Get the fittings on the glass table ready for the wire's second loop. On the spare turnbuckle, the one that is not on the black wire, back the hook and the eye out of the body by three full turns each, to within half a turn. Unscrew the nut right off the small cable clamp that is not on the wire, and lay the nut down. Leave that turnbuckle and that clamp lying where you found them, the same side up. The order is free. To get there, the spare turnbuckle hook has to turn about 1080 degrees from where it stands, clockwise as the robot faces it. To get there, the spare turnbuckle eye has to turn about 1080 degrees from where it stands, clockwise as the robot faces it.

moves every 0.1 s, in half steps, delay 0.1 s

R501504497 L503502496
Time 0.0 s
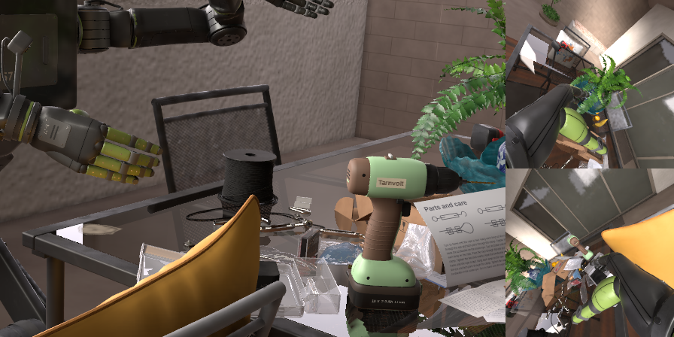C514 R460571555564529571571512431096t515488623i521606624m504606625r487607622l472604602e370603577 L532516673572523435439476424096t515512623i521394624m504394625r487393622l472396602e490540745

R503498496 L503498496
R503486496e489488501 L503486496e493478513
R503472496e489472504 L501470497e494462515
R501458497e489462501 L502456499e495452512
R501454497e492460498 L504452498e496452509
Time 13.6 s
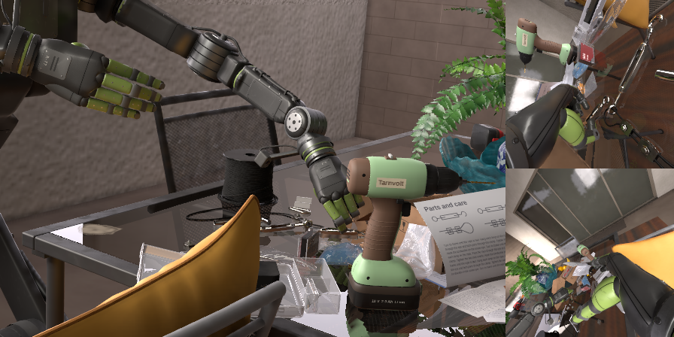C514 R459548554564529571571512431096t515488623i521606624m504606625r487607622l472604602e370579577 L551623622544590499495504600008t518469605i518436606m506456571r490460563l479461557e485556697

L513512495503500501500t500502501i500499501m500500502r500500502l500500502
L513512495r500500502l500500502
L513510495
Lm500500502r500500502l500500501
hold
hold
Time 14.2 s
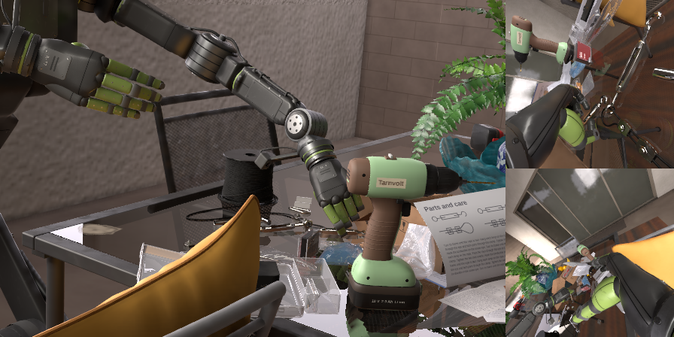C514 R459548554564529571571512431096t515488623i521606624m504606625r487607622l472604602e370579577 L551624622544590500495503600010t518471606i518435607m506456574r490460566l478461559e485556696

hold
hold
L513510495
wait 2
Lt500496500i500504500
hold
L513510495i500505500
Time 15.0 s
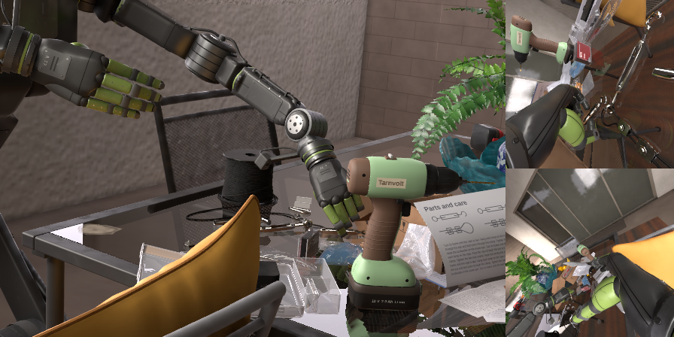C514 R459548554564529571571512431096t515488623i521606624m504606625r487607622l472604602e370579577 L551624623544590500495503600008t517469606i518437607m506456574r490460566l478461559e485556695

Lt500498500i500504500
Li500504501
Li500500501
Lt500501499i500501499m500500499r500500499
Lt501498498i501503498m500500497r500500497l501499497
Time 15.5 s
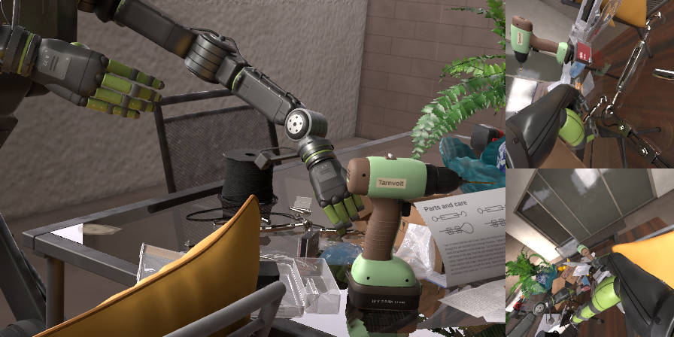C514 R459548554564529571571512431096t515488623i521606624m504606625r487607622l472604602e370579577 L551624622544590500495503600004t517467606i518440608m506456574r490460566l478461559e485556695

hold
Lt501497499m500500497r500500497
Lm500500497r500500497l500500498
L513510495499500498500m500500497l500500498
L513510495497500499500i500503499m500500497r500500497l500500498
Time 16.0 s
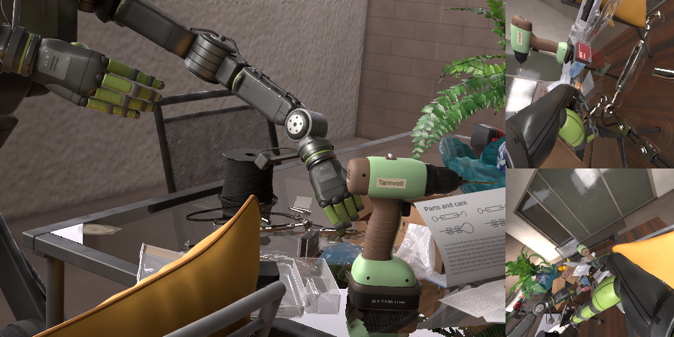C514 R459548554564529571571512431096t515488623i521606624m504606625r487607622l472604602e370579577 L551624622544590499495503600003t518466605i519441607m506456569r490460561l479460555e485556696

Lm500500497r500500497l500499498
L513510495498500501500
Lm500500497r500499498l500499498
hold
L513512495499500498500
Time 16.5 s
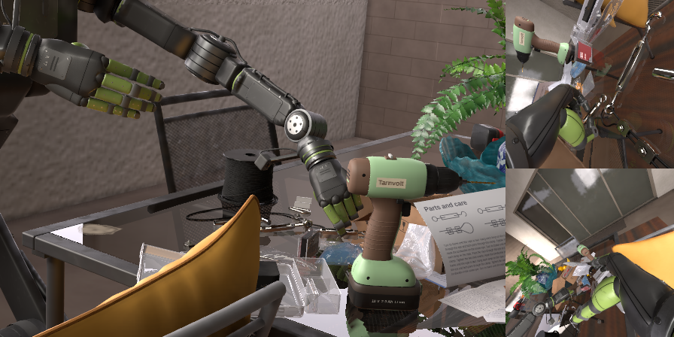C514 R459548554564529571571512431096t515488623i521606624m504606625r487607622l472604602e370579577 L551624622544590498495505600003t518466605i518441607m507456565r490459558l478459552e485556696

L514512497497500499500m500499499r500498499
hold
hold
L511514496
hold
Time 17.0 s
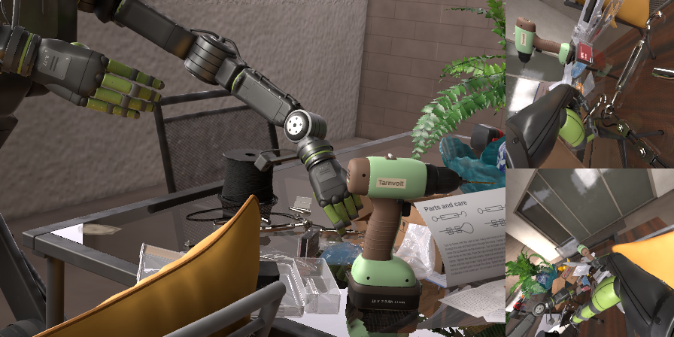C514 R459548554564529571571512431096t515488623i521606624m504606625r487607622l472604602e370579577 L551624622544590497495506600003t517466605i518440607m506455564r490458557l478459552e485557696

hold
L514512497
hold
hold
L514510497
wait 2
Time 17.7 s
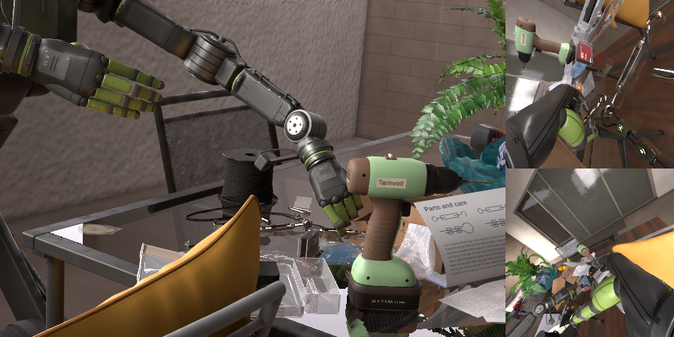C514 R459548554564529571571512431096t515488623i521606624m504606625r487607622l472604602e370579577 L551624622544590497495506600003t518466605i518440607m506455564r490458557l478459552e485557696

hold
L511508496
hold
L514506497t500499500
L514504497t500500501i500503499m500500502r499500501l501500501
L514502497m500501503r500501502
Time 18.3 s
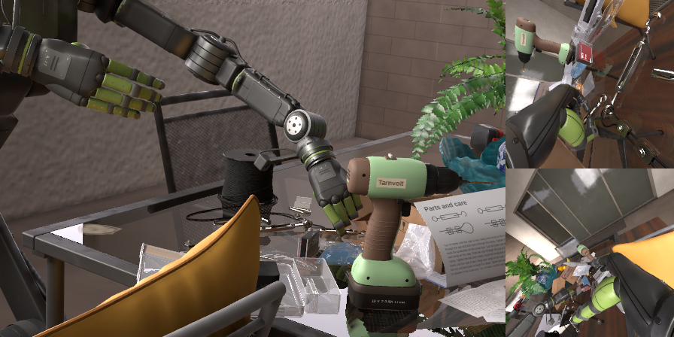C514 R459548554564529571571512431096t515488623i521606624m504606625r487607622l472604602e370579577 L551624622544590497495506600004t518466606i518441607m506455564r490458557l478459552e485557697

L513498495t500500499i500502499l500501502
L513496495t500498499i500503499r500501502
L511492494
L511492494i500501500m500500501
L511492496t500497501i500503502m500500508r500501506l501501505
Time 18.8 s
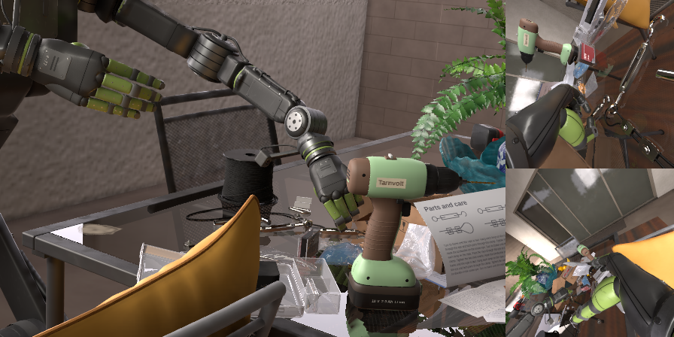C514 R459548554564529571571512431096t515488623i521606624m504606625r487607622l472604602e370579577 L551621622544590497495506600001t518466606i519444606m507456567r490459560l478460554e486555699

L512492498t500496501
L511494496i500504501
L511496494t500497500i501504499
Lt500496500l500500501
Lt500496500
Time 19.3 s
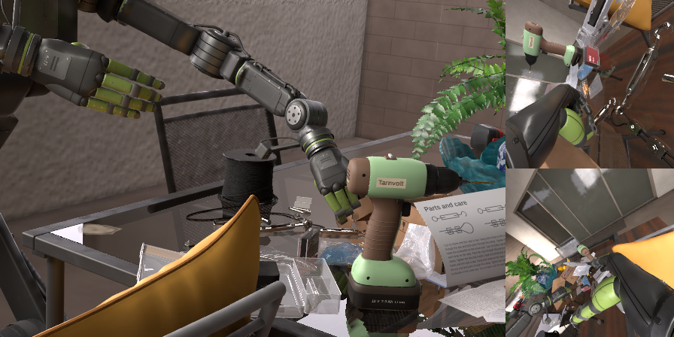C514 R459548554564529571571512431096t515488623i521606624m504606625r487607622l472604602e370579577 L551618622544590497495506600000t518461607i519448608m507457574r490460566l479461559e487554700

Lt500500499
Lt500500499i500502499m500500499
L512506498500498500500t500502499i499499499
L513508500501496502500t500506501i499492500
L513510500501496502500t500509501i498488500
L512512498503498501500t500509501i499489500m500500501
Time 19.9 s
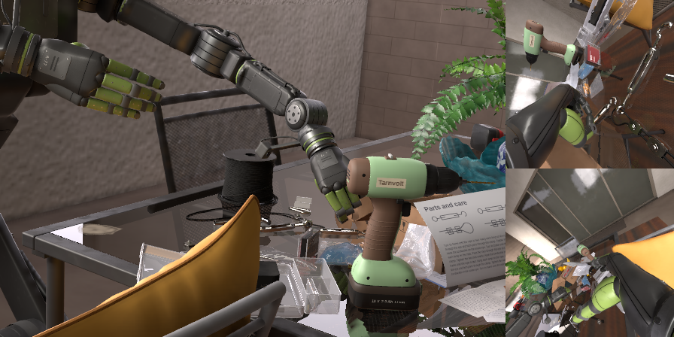C514 R459548554564529571571512431096t515488623i521606624m504606625r487607622l472604602e370579577 L551618623544590498493506600000t517464607i519444608m507456574r490460566l479461560e487554700

L511514496i499494500
L511514494503500501500t500502499
L509514495503500501500
L511514496
L512516498502500499500
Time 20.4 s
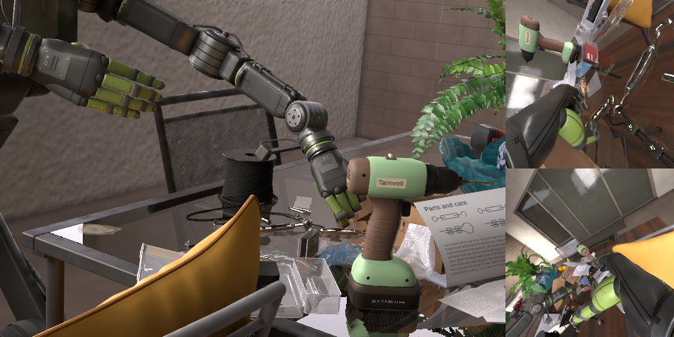C514 R459548554564529571571512431096t515488623i521606624m504606625r487607622l472604602e370579577 L551620623544590500492504600010t517471606i518436608m507456575r490460566l479461560e486554698

L511516496
L511516494
L512516493
L513514495
L513514495
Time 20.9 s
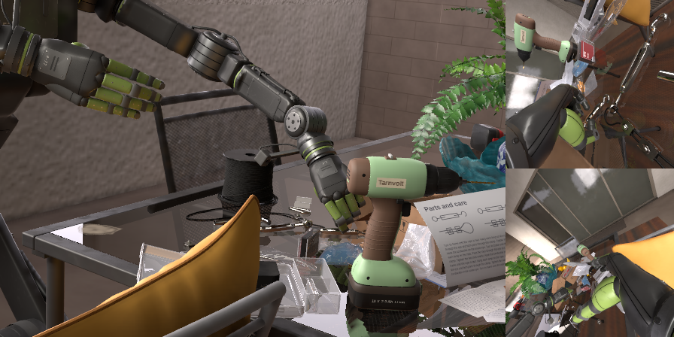C514 R459548554564529571571512431096t515488623i521606624m504606625r487607622l472604602e370579577 L551622623544590501492503600010t517471606i518436608m507456575r490460566l479461560e485555697

L513512495
L511510496
hold
hold
L513508495
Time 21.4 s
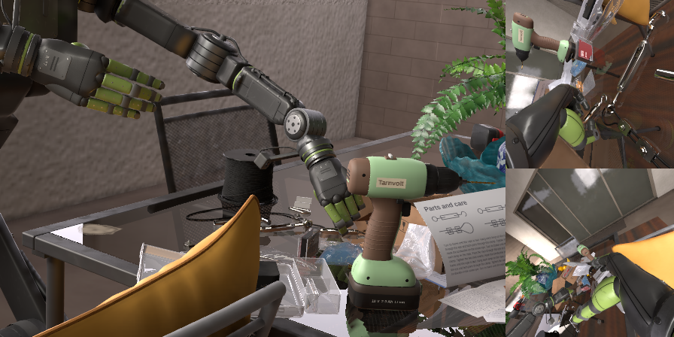C514 R459548554564529571571512431096t515488623i521606624m504606625r487607622l472604602e370579577 L551623623544590501492503600010t517471606i518436608m507456575r490460566l479461560e485556697

hold
hold
Lt500495500i500505500
L513508495498500501500
hold
Lt500498500i501505500
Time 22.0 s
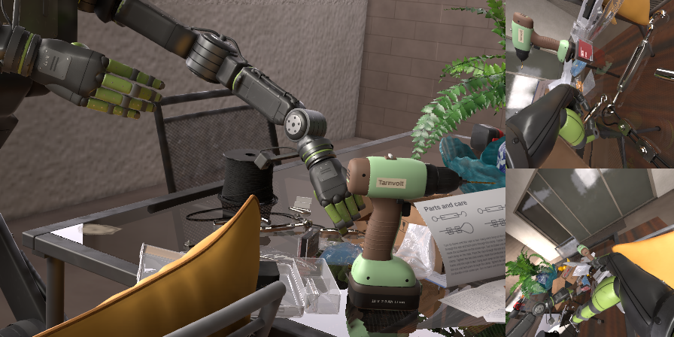C514 R459548554564529571571512431096t515488623i521606624m504606625r487607622l472604602e370579577 L551624623544590500492504600004t517467606i518439608m507456575r490460566l479461560e485556696

Lt500503500i500501500
L511508496497500499500t501500498i501503498m500500498r500500499l500500499
Lt501497497i501503497m500500497r500500497l501500497
Lt501497498m500500497
Lt500496499i500504499m500500497r500500497l501499497
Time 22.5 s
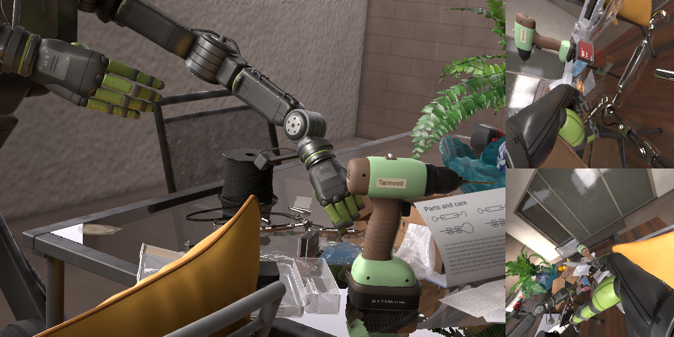C514 R459548554564529571571512431096t515488623i521606624m504606625r487607622l472604602e370579577 L551624623544590499492505600003t518467606i519441607m507456572r490460564l479461558e485556697

Lm500500497r500500497l501500497
Lm500500497
Li501505498m500500497r500500497l500500498
R504504498
Lm500500497r500499497l500500498
hold
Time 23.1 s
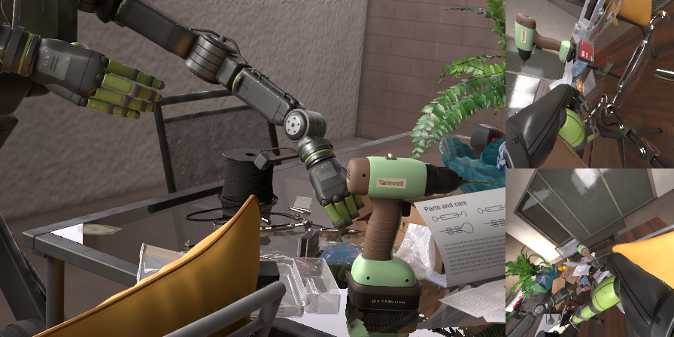C514 R459548554564529571571512431096t515488623i521606624m504606625r487607622l472604602e370579577 L551623623544590499492505600003t518467606i518441608m507456566r490460558l479461553e485556697

Lm500500497r500499498l500499498
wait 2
L513510495m500499498r499499499l500499499
L513512495
L513514495
L514516497r500498499l500499500
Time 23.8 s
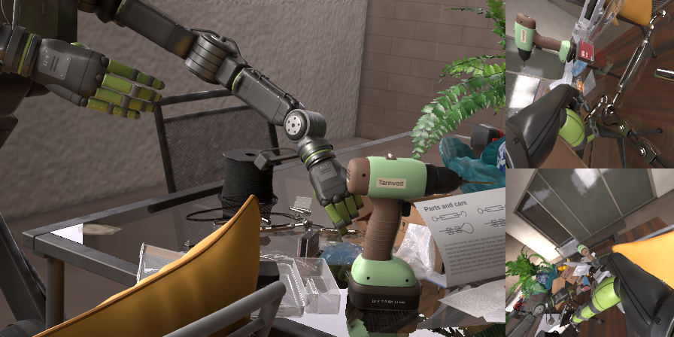C514 R459548555564529571571512431096t515488623i521606624m504606625r487607622l472604602e370579578 L551624623544590499492505600004t518467606i518441608m507455563r490458556l478459551e485557697

hold
L512514498
L512512498
L512510498
L512508498
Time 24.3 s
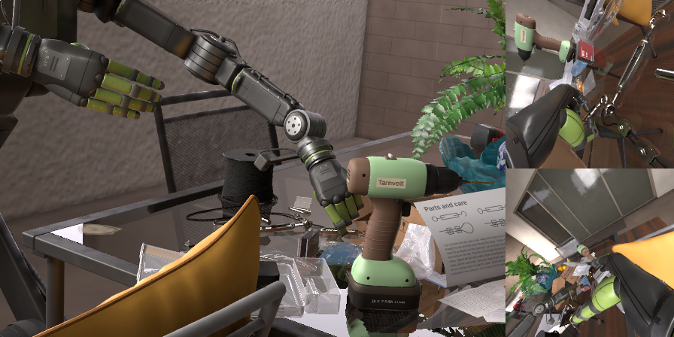C514 R459548554564529571571512431096t515488623i521606624m504606625r487607622l472604602e370579577 L551624623544590499492506600003t517467606i518441608m507455563r490457556l478458551e485557697

hold
L514506497
hold
L513506495
hold
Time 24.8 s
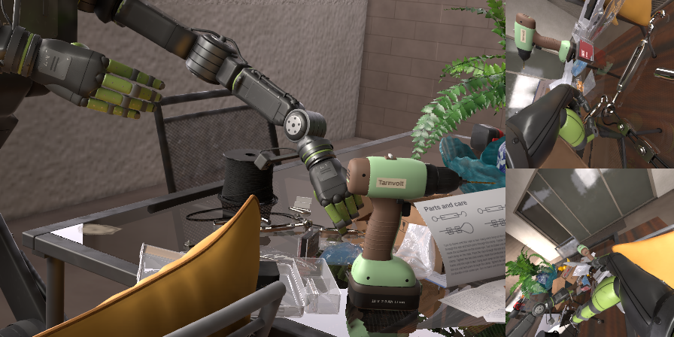C514 R459548555564529571571512431096t515488623i521606624m504606625r487607622l472604602e370579578 L551623623544590499492505600004t518467606i518441608m507455563r490457556l478458551e485556697

L513504495
L513502495
L511500496
L511498494
L511496494498500501500
